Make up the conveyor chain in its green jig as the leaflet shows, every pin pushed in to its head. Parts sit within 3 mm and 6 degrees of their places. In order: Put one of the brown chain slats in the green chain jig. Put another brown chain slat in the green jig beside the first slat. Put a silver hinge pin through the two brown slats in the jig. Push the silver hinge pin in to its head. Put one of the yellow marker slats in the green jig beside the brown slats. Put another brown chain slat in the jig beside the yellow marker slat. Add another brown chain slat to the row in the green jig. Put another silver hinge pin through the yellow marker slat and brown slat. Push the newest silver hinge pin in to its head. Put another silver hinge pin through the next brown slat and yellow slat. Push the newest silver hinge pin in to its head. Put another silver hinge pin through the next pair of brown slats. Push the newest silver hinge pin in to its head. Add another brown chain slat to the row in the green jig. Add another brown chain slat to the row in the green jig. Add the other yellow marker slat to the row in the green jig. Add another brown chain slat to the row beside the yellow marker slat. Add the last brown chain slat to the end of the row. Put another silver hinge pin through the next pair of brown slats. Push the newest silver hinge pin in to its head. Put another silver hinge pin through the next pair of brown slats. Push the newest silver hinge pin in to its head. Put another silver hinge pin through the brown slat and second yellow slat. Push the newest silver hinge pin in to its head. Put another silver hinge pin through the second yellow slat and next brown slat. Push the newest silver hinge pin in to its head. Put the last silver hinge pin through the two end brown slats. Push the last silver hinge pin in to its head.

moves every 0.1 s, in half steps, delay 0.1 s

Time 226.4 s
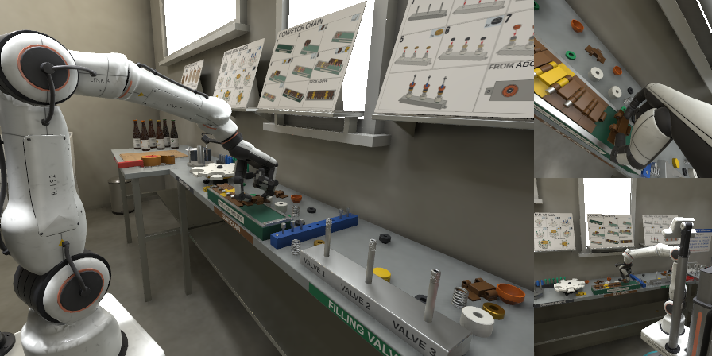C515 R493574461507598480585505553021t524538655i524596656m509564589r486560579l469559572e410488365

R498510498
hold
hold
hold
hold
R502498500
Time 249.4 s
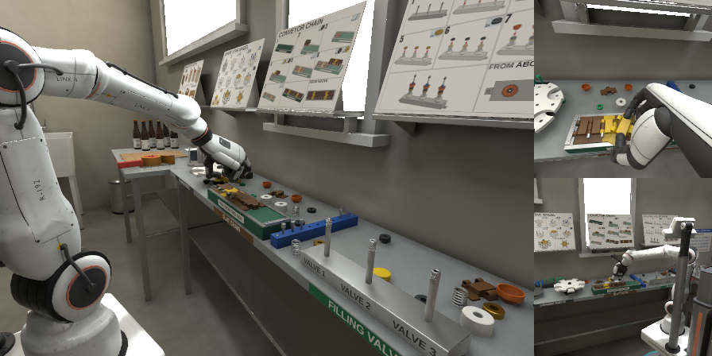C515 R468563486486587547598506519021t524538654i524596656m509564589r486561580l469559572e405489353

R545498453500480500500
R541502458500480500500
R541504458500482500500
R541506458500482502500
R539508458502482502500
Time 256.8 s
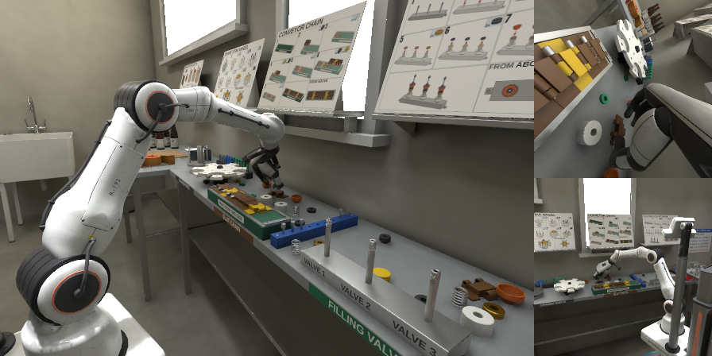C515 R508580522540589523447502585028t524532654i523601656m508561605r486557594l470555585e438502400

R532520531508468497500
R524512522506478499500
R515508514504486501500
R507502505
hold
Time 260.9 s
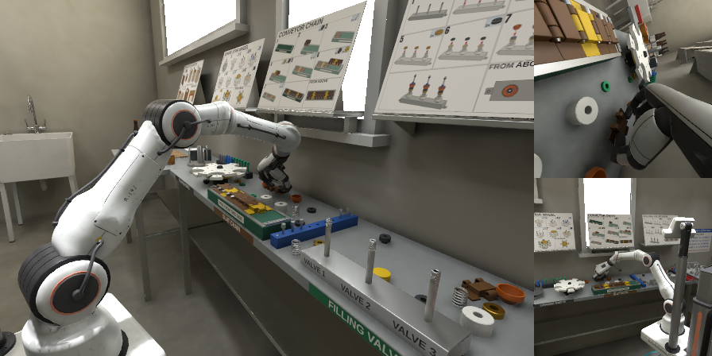C515 R513583528539585535433500574021t524537655i524596656m509563591r486559581l469558574e446509406

R476456435503544491500t501506498i501494498m500501499
R478460433501544494500t501507498i501493498
R484466434499542496500t500508498i501492498
R487472439497540496500i501492497m500500499
R490476443498536498500
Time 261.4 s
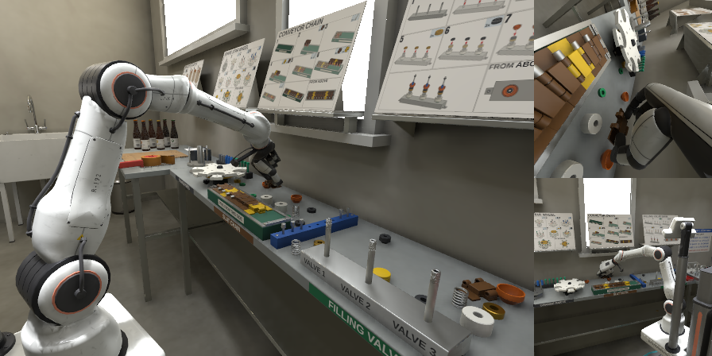C515 R508572511554582520466500594021t524538654i524596656m509564590r486561580l469559573e428494388

R492480445496534499500t501509497i501491497
R494482446496534501500
R494484446498534500500
R495482440496536501500
R498482431496542501500
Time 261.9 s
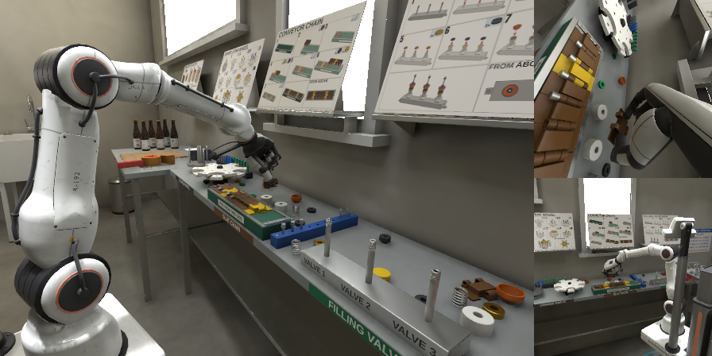C515 R506568496557582501497501600020t524538654i524596656m509564589r486561580l469559573e418490377

R498482421496550503500
R497486403497560505500
R499490391499566504500
R500498386499568504500
R501506390497566505500
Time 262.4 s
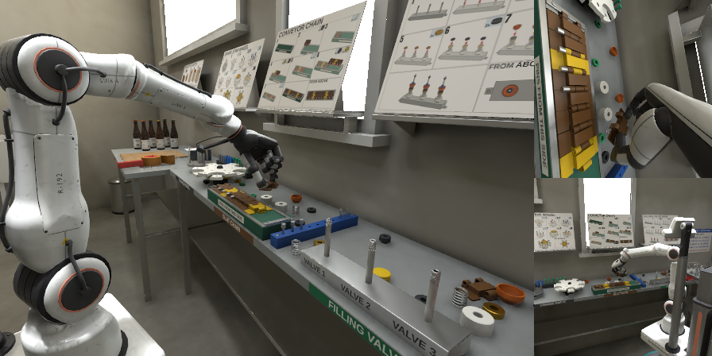C515 R504564471548584476543502590020t524538654i524596656m509564589r486561580l469559573e411489367

R501518404497560505500
R502528420499550504500
R501536439496538503500
R500538455496528501500
R500534478496516501500
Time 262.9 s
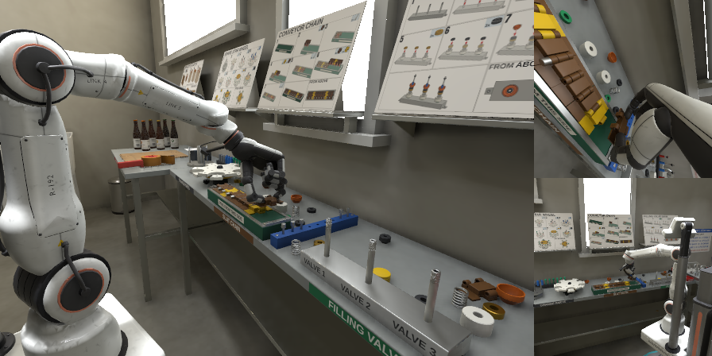C515 R503570447527587459580503559020t524538654i524596656m509564589r486561580l469559573e409488364

R500524490
R499512496498502500500i501492497l500500499
Rt501506498i501495498r500500499
Rt501504499i501496499
Rm500500501l501500501
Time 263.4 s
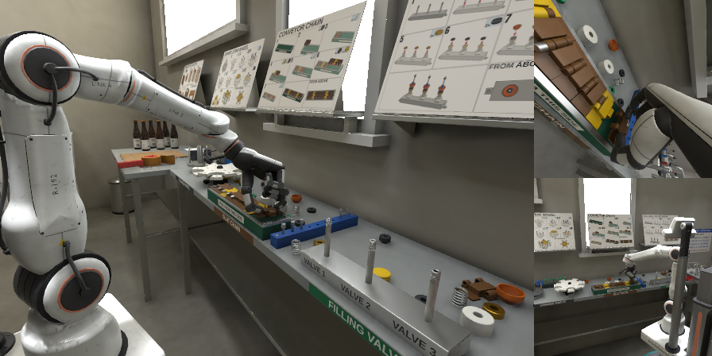C515 R503576444524587456585504553020t524538654i524596656m509564589r486561580l468559572e410489366

R500500500t500504499r500500501
R497506505498500502500
R495512509
R497510509
R501504506
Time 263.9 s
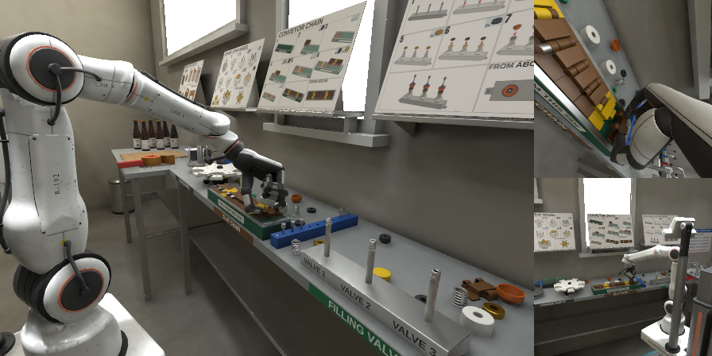C515 R502578445523586455584506553021t524538655i524596656m509564590r486561580l469559573e411489367

R500502502505500493500
R498504500506500491500
R496502501505498493500t500506498
R494500503r499500499
R493498505t500505499
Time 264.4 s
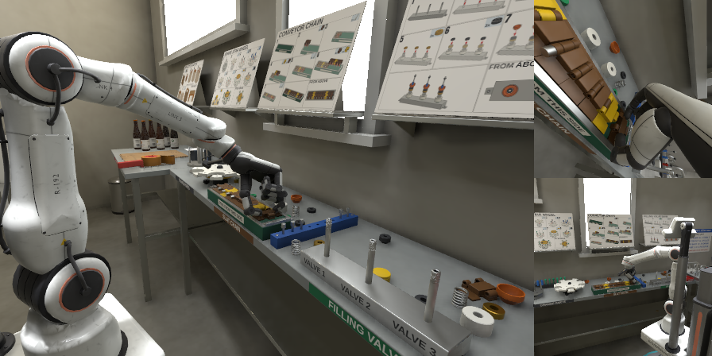C515 R502579446527586457584500554021t524537655i524595656m509564590r486561580l469559573e410489366

R493498507
R494500509
R494500509
R495500507
R497500505
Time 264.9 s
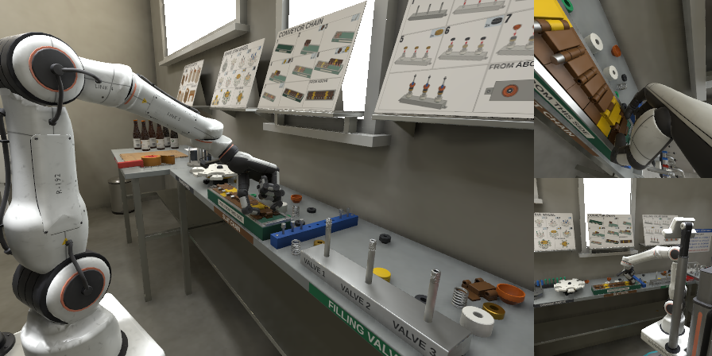C515 R500579449527586458584500554021t524537655i524596656m509564590r485561580l469559573e411489367

hold
hold
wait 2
Rt501503499i500498499
R500502498t500501500i500499500
Rt500499500i500501500
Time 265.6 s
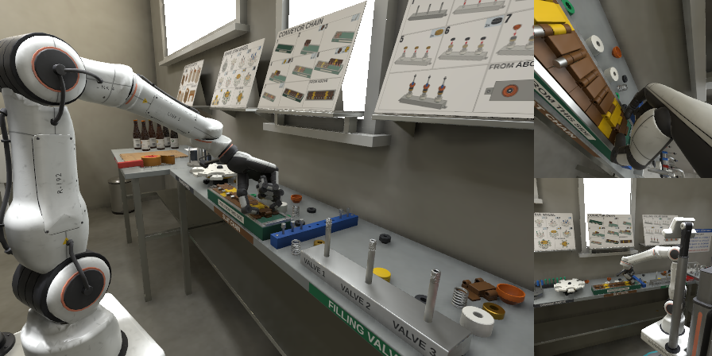C515 R500579450527586458584500554021t524537655i524596656m509564590r485561580l469559573e411489368

R500500498t500498500i500501500
Rt500498500i500502500
R500498498t500497500i500503500
R500492498t500496500i500504500
R500486500t500497500
R500480500t500499500m500499506r500498505l500500503
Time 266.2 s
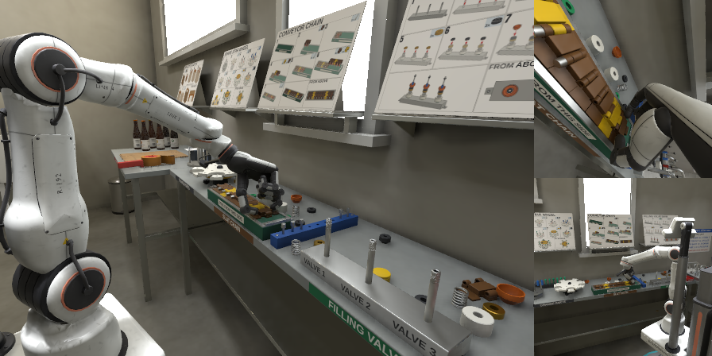C515 R500578449527586458584500554027t523533655i524600656m509564590r485561580l469559573e411489367

R500476500m500499508r500499506l501497507
R500482498i499500500m500500508r501495507l501498505
Rm500500508r500498507l501498507
Rm500499507r500499507l501499506
Rm500499506l501498504
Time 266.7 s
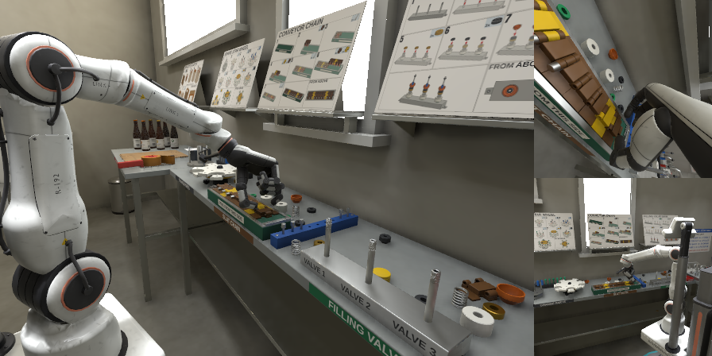C515 R500574450527586458584500554028t523532655i523601656m509563599r486557588l469557579e410489366

Rr500500503l501500502
Rl501500501
hold
R500500500
hold
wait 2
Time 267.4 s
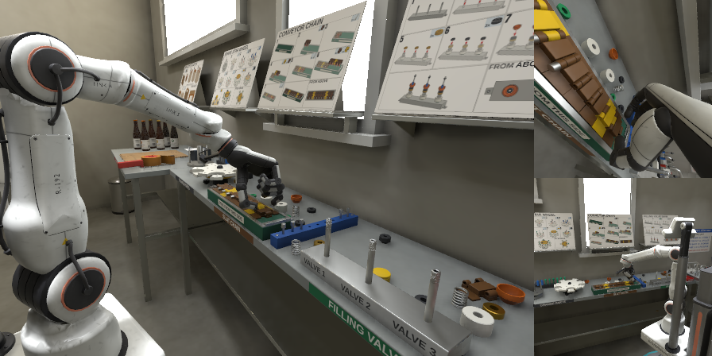C515 R500575450527586458584500554028t523532655i523601656m509562605r486557594l470556585e410489367

R506480491
R517460481502502502500
R541452458507502505500
R566454435509502506500
R581462420511502506500
R583472416513502506500
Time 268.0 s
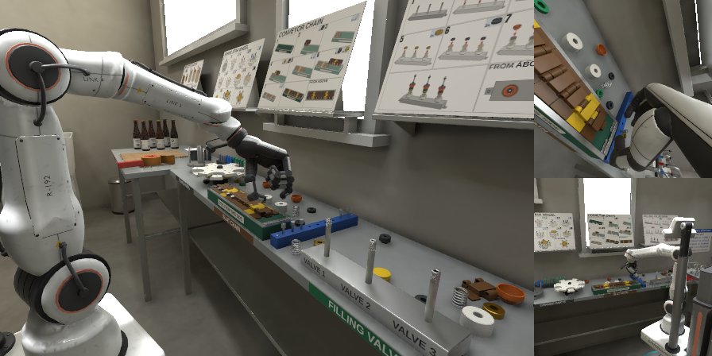C515 R508566441524589461585501553028t523532655i523601656m509562605r486557594l470556585e408488362

R574480424511502504500
R560484440509502503500
R541490458506502501500
R526494473
R512496486
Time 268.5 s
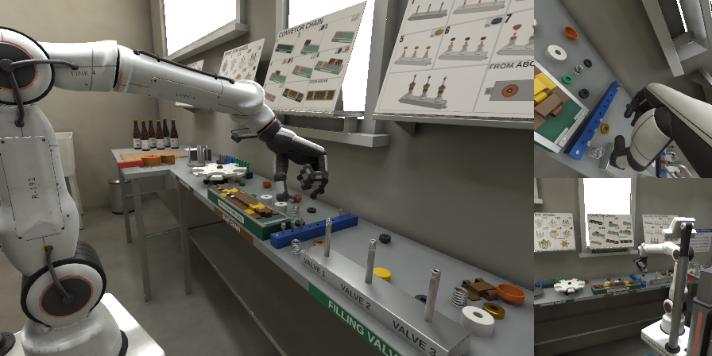C515 R526561424518593469586500552028t523532655i523601656m509562605r486557594l470556585e406489361

R505498495500500500500
hold
hold
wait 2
Rt505503501i500504503m500500502
Rt536522504i499529510m499499521r500499507l500499502
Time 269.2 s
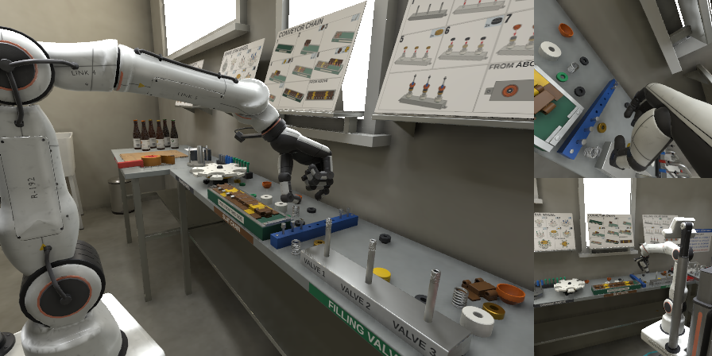C515 R528561423518593469586500551028t523532655i523601656m509562605r486557594l470556585e406489361

Rt563549493i504567504m496541564r498513549l499501523
Rt565574473i506582489m496615562r491573576l489530556
Rt532584454i511563479m498645520r490636544l476590552
Rt499569453i512531481m501609480r492626501l471609516
Rt484540472i509513488r498571474l481583484
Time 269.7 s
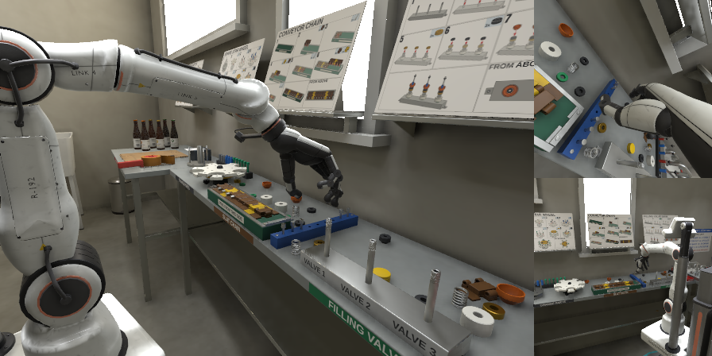C515 R528561423518593469586500551050t600605634i529687653m505666677r478626672l460586643e406489361

Rt491514489i505504496m501508493r500517488l495532482
Rt494497508i503493507m500472517r501490508l500505496
Rt489484520i503477520m501392521r504430525l504474516
Rt475475525i503470523m501353468r509369490l517412512
Rt468474519i502468520m501386419r509377433l525389466
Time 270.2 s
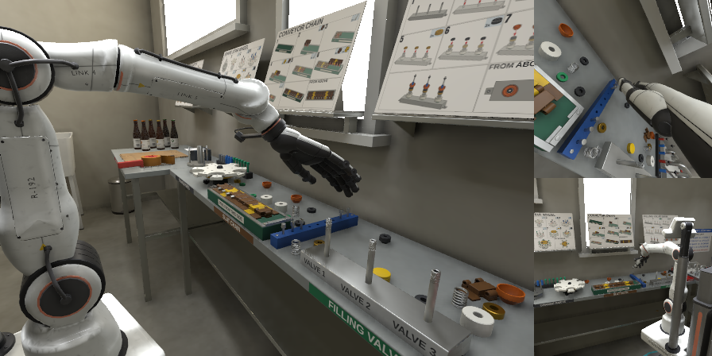C515 R528561423518593469586500551020t582639616i539690652m506670674r477675662l443662633e406489361

Rt472481512m501454421r512434413l520420433
Rt485495499i500488506r503489447l512473440
Rt495497500m500501490r498500483l504500475
Rt500498500r499500495l501501493
R506502491t500497501
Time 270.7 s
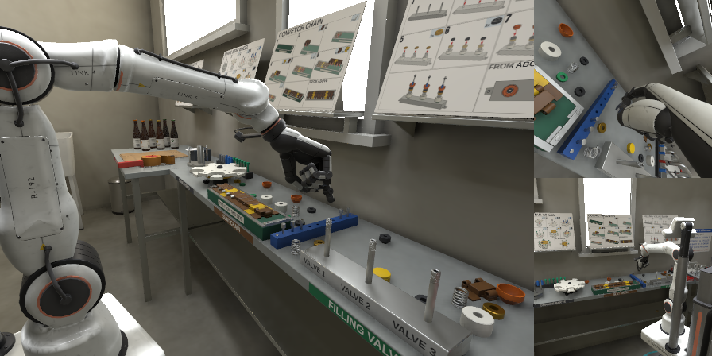C515 R528561423518593469586500551000t547614633i541657672m508557592r486554587l469552580e406489361

R522506476502502502500
R545512453507502505500r500500499
R569516431511502506500
R586520414513504506500
R597524404513504506500
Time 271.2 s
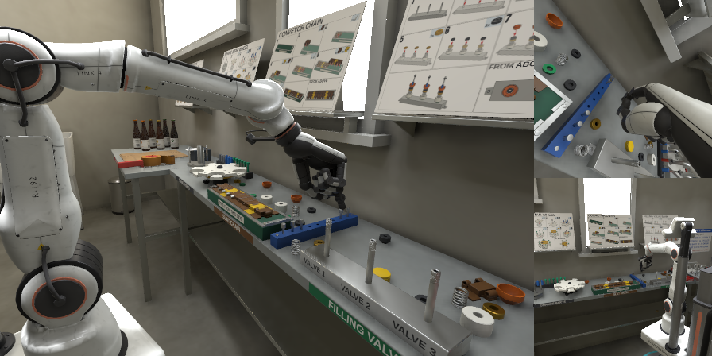C515 R537563414515595473586501550000t547611634i541656673m507557590r486554583l469553577e409488364

R600526399515504505500
R602524399515504505500
R600524399515502505500
R600526399513502506500
R598526401513504504500
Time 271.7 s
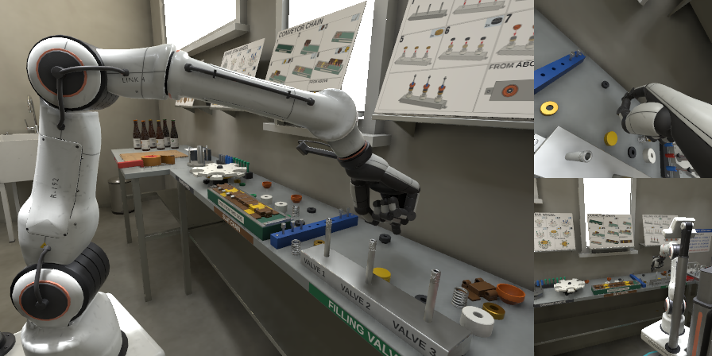C515 R563571388507599486588501548000t547611634i541656673m507557590r486554583l469553577e430491366

R595524406513504504500
R583520416513504504500
R569518429511504502500
R550512448506502501500
R532506466504502499500
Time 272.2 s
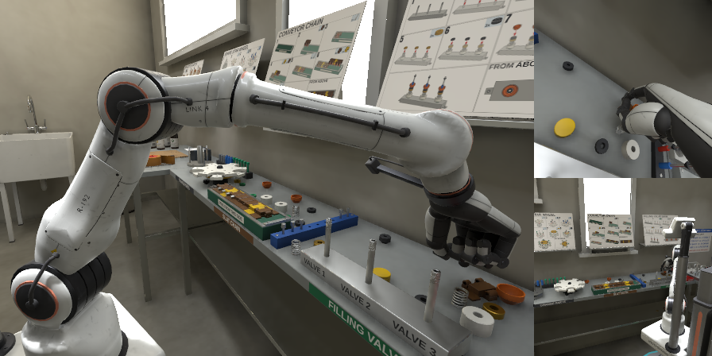C515 R586577365500600498589501545000t547611634i541656673m507557590r486554583l469553577e456502358

R519502480
hold
hold
hold
R498498500500500500500
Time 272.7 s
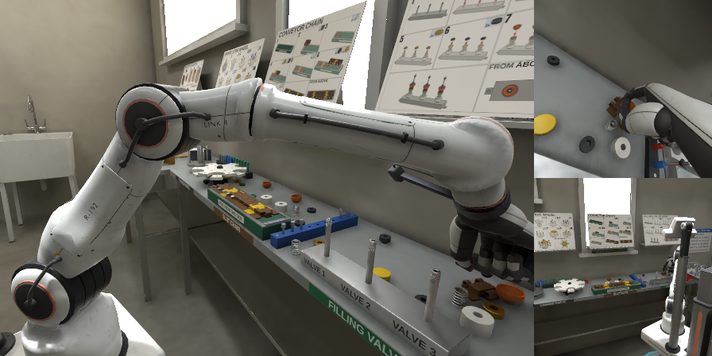C515 R591579360500600500589500545000t547611634i541656673m507557590r486554583l469553577e462506355

R498500500
R495512497
R493524495
R495524497
R496516501
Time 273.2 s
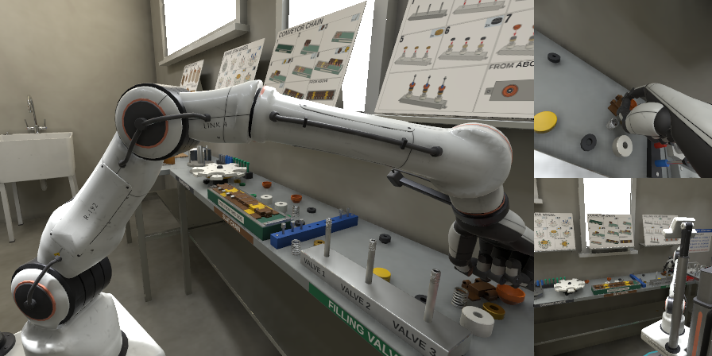C515 R591582359500600500589500545000t547611634i541656673m507557590r486554583l469553577e462506355

R498508500
hold
Ri500500499
Ri499500499
R496500501
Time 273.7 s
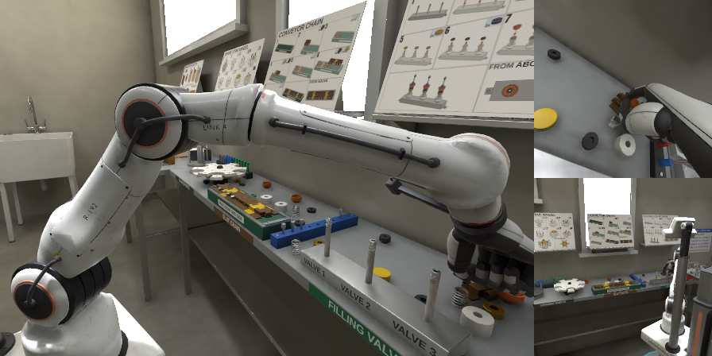C515 R591584359501600500589499545000t547611634i541656672m507557590r486554583l469553577e462506355

R494500503
R491500508i499499501
R484502513i500498501
R479500518
R477500518i501497501
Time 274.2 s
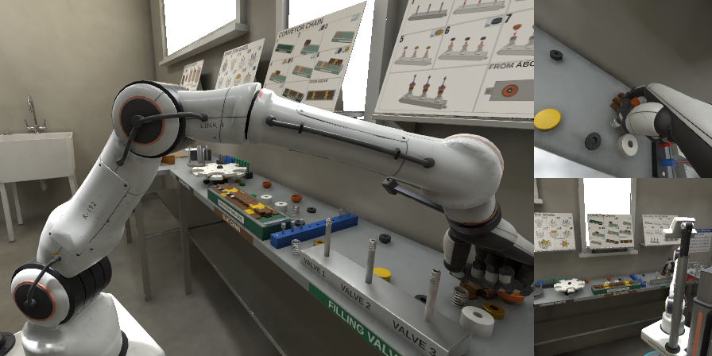C515 R589584360501600500589499545000t547611634i540658671m507557590r486554583l469553577e460505356

R477500520
R477500520i501497501
R477500520
R477502520i500497502
R477500520
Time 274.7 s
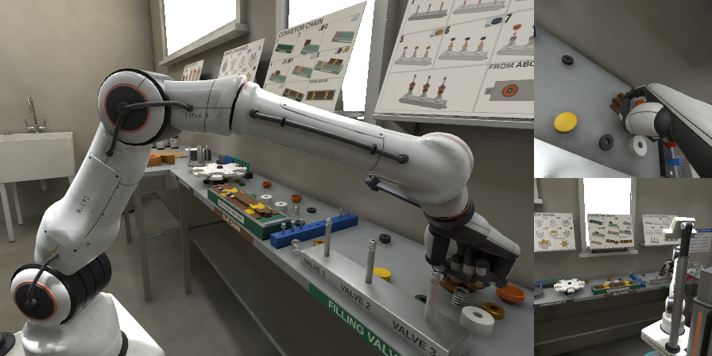C515 R584584366501600500590499545000t547611634i541656672m507557590r486554583l469553577e455501358

R479500518
R482502515
R490502510i501498501
Ri501499500
R496502501
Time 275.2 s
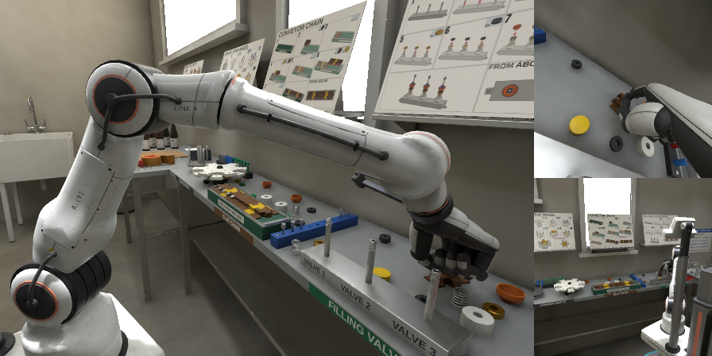C515 R580584370501600501590499544000t547611634i541656673m507557590r486554583l469553577e451499359

Ri501499500
Ri500498500
R498496500
R498480500i500497501
R500460500
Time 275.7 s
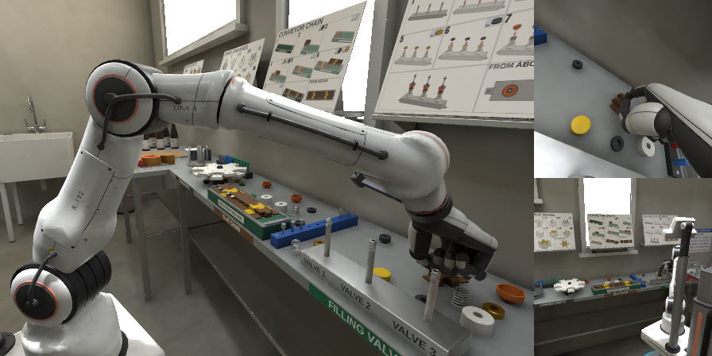C515 R579584370500600501590499545000t547611634i541655672m507557590r486554583l469553577e450499359

R500436500i500500501
R498420498i500502500
R498406498i500502499
R498402500
R498410500
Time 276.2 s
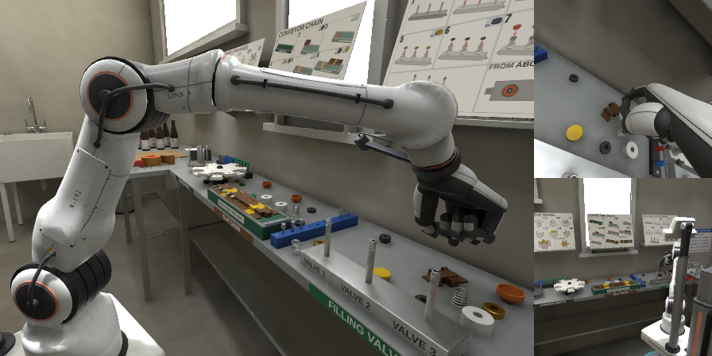C515 R580564370500600500589500545000t547611634i541656673m507557590r486554583l469553577e449498360

R498430500
R498452500
R498472500
R498488500
hold
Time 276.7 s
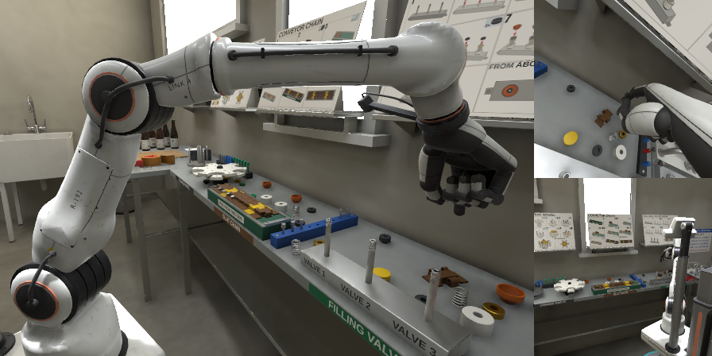C515 R579550370500600500589500545000t547611634i541656672m507557590r486554583l469553577e449498360

R498498500
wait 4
R496498501
hold
hold
hold
Rt500499501
Rt499486516i496499501m500500502
Rt494458535i489496503m501501506r500500502l501500501
Rt486406543i486493504m501503510r500500503l501500502
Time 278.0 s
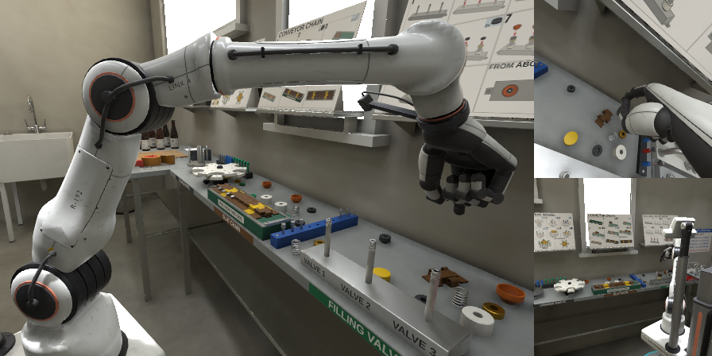C515 R579550370500600500589500545000t547609637i540656672m507557591r486554583l469553577e449498360

Rt482400529i489493504m501501509r500502507l501502506
Rt481423508i491495501m501504509r500501506
Rt487457495l501501503
Rt493480495r500501502l501500502
Rr500501502l501501502
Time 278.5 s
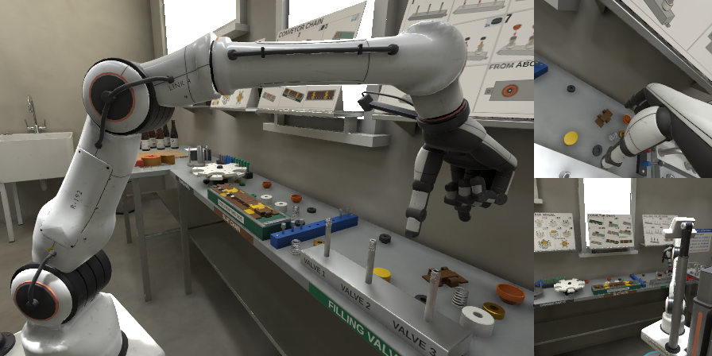C515 R579550370500600500589500545087t524494678i523644678m509561604r486555591l470555583e449498360

hold
Rt499508501i499498500r500502502
Rt500511501i500492500
Rt500512501i500493499
Rt500512500i500494498
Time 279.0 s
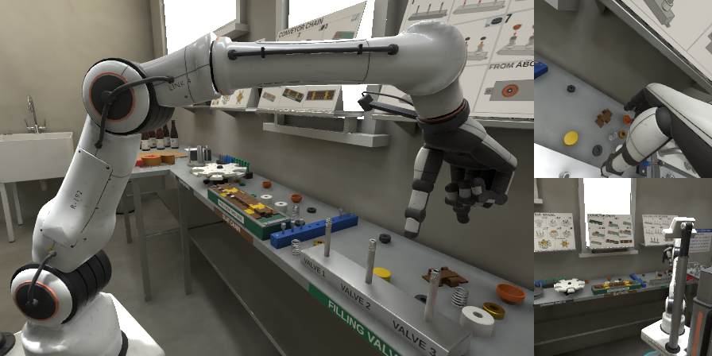C515 R579550370500600500589500545086t521492677i521637680m509562605r486557593l470556585e449498360

Rt500512500i500493499
Rt500512500i500489500
Rt500512500i500487500
Rt500511500i500488500
Rt500510500i500488494
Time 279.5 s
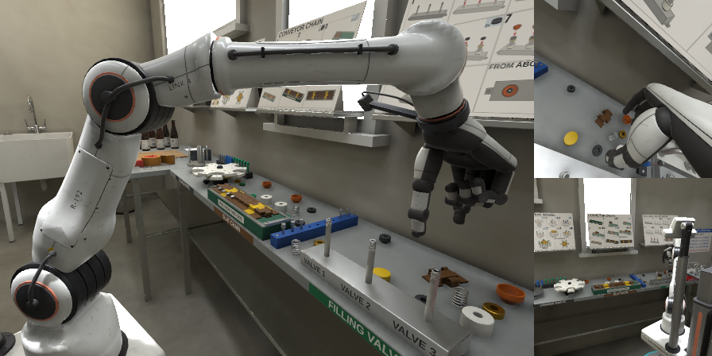C515 R579550370500600500589500545060t521510677i522622678m509562605r486557594l470556585e449498360

Rt500509496i500488487
Rt500509489i501488480
Rt501510482i500496491
Rt501506487i501496492
Rt501503491
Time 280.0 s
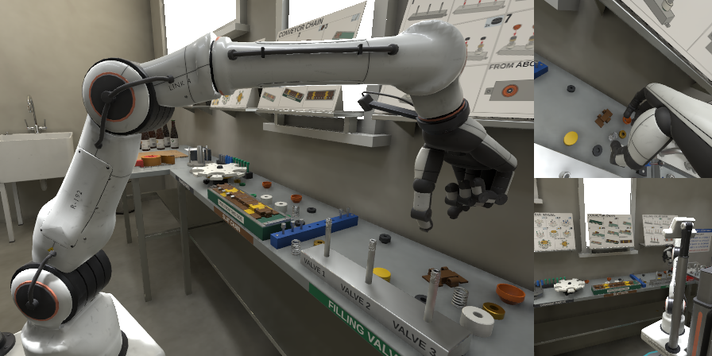C515 R579550370500600500589500545034t522527666i523603660m509562605r486557594l470556585e449498360

Rt501504493i500500501
Rt501507494i500499503m500500498r500500498l500500498
Rt500501499i500501500m499500500r500500501l500499500
Rt499500504i501496496m500500499r500500499l500500499
Rt499502504i501494496m500500496r500501496l500500497
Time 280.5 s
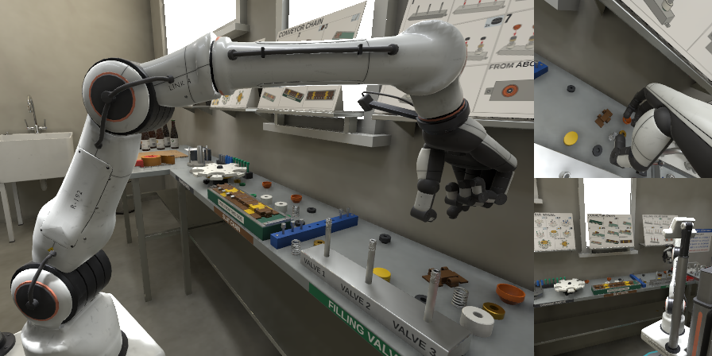C515 R579550370500600500589500545025t523535654i523601660m509562604r486557593l470556584e449498360

Rt500499499i500500498m500500501r500500501l501500500
Rt501499497r500500502l500500501
hold
Rl500500501
hold
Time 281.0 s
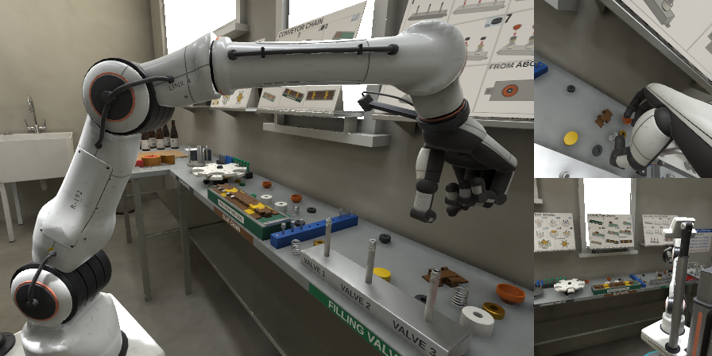C515 R579550370500600500589500545027t523533655i523601656m509562605r486557594l469555585e449498360

hold
R508514509498502498500
R517536517493508497500
R531566527489514496500
R541586535487516494500
R548600540484518493500
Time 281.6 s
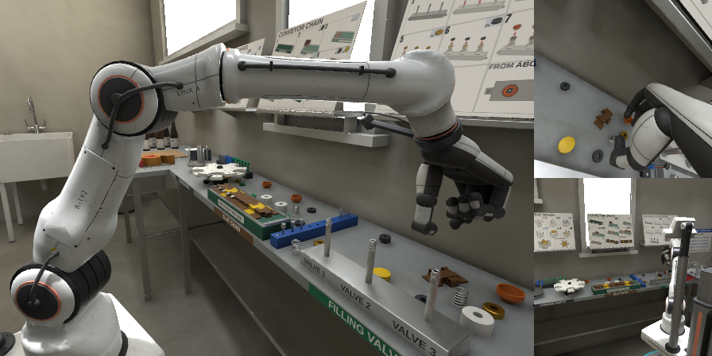C515 R585560374501600495592501538027t523533655i523601656m509562605r486557594l470555585e451499362

R548598540482520491500
R541584537484518493500
R534566531487514494500
R524544520491508494500
R514528512495506495500
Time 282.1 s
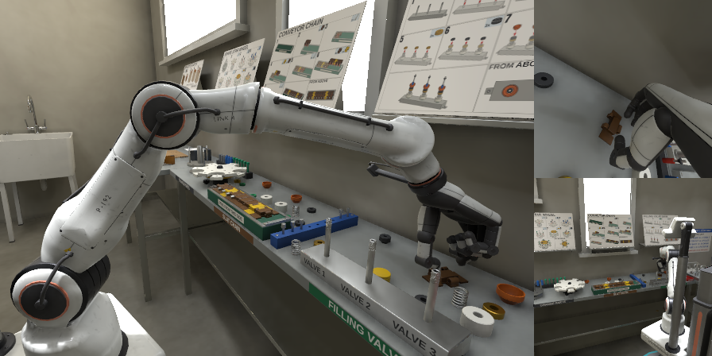C515 R596583382503598482597501524027t523533655i523601656m509562605r486557594l470555585e460505369

R505512505
hold
hold
R498496500
hold
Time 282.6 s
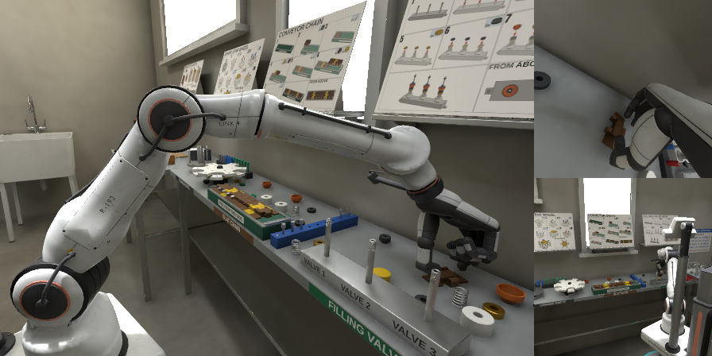C515 R598586383505598480598500522027t523533655i523601656m509562605r486557594l470555585e462506370

R494500501
R492504499498498500500
R494514499
R496522499500500500500
R498516500
hold
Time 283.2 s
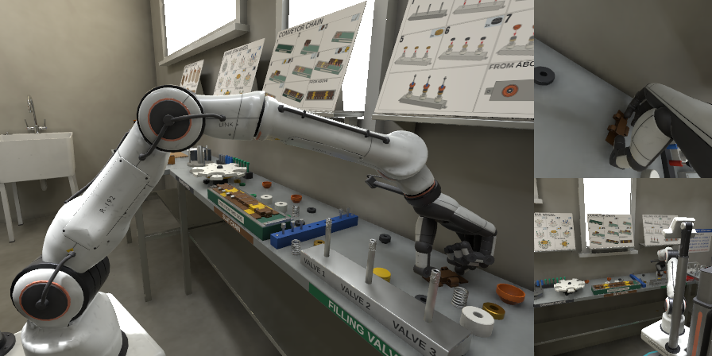C515 R597589383504598480597500522027t523533655i523601656m509562605r486557594l470555585e461506370

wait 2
Rt501507500i501496501
hold
Ri501495500
Rt500499500i500499500
Rt499501498i500496498m500500499r500500499l500500499
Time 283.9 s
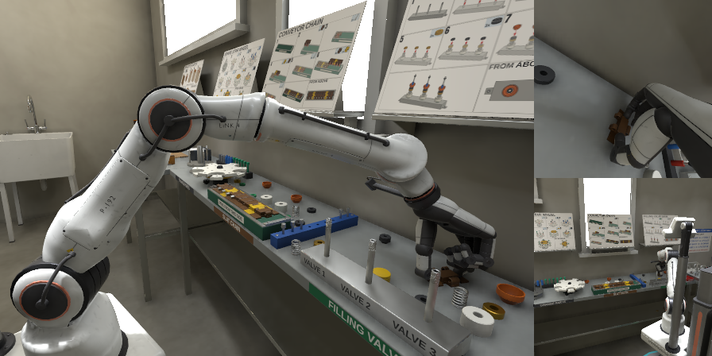C515 R597590383505598480597500522021t524537655i524597657m509562605r486557594l470555585e462506370

Rt500505497i501493497m500499495r500500496l501500496
Rt500509497i501491497l501501496
Ri501493498m500500495r500500496l501501496
Rt501509498i501492498m500500495r500500496l501501496
Rr500500496
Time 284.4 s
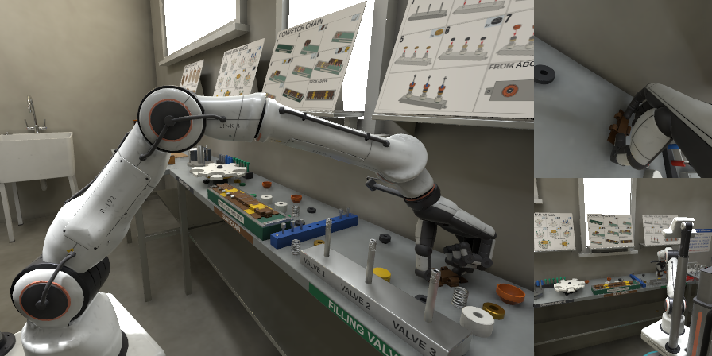C515 R597590383504598480597500522020t524537654i524596656m509561600r486557589l470556580e462506370

Rm500500496r500501496l501501497
Rm501500496r500501496l500501497
hold
R496488499m500500496r499501496l500501497
R496474501
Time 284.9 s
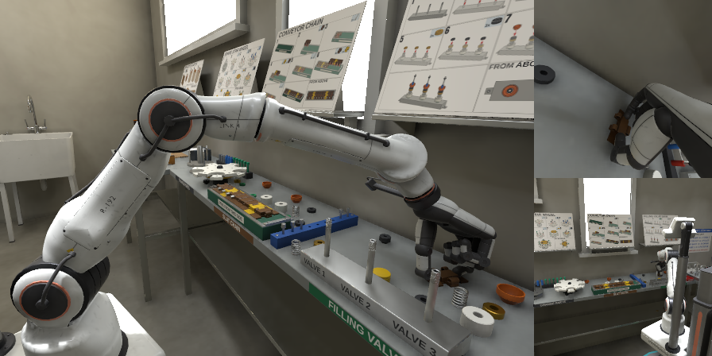C515 R597590383504598480597500522019t524538654i524595656m510561593r487558583l470558575e462506370

R485460507m500501497r499501497l500501498
R467454520500496500500
R443450535500494502500m500502498r500502499l500501499
R420446551499492504500
R403448562499490504500
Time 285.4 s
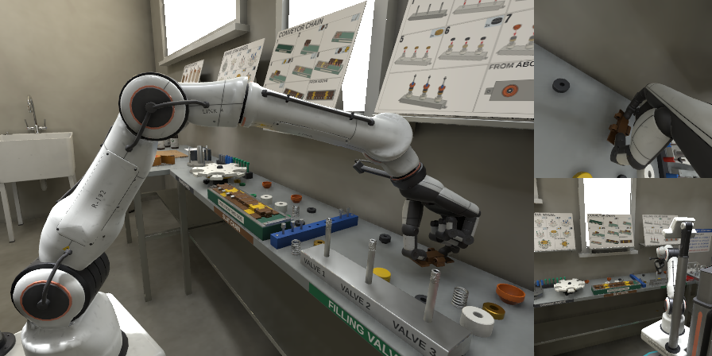C515 R588579389505598480597501525020t524538654i524595656m509563589r486559580l469559573e455502371

R394454566499490504500r499502499
R388462569499490504500
R389468571499488506500
R387476571499488506500
R385480571499488506500
